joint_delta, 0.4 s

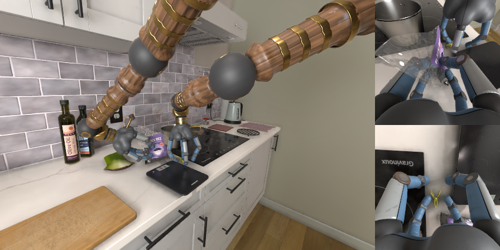R joints -61 62 96 76 111 85 99, 658 -27 24, -15 -5 -99, 45 89 -11, 61, tips 0 -39 179, 38 0 178, -3 42 179, -42 2 179. L joints -8 71 130 42 -64 -98 -6, 765 112 70, -9 -89 -45, -70 -26 66, 28, tips 0 17 178, 9 -2 175, 1 -30 177, -38 2 178. Torso joints 562. Camera 26 402 391, 80 -55 -25, -56 -83 4

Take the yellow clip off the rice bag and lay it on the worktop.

R487524482545479540479506t500500500i500500499m508505503r496496502 L496505500511500496496485t500493495i492502495m499512494r514498495 T498
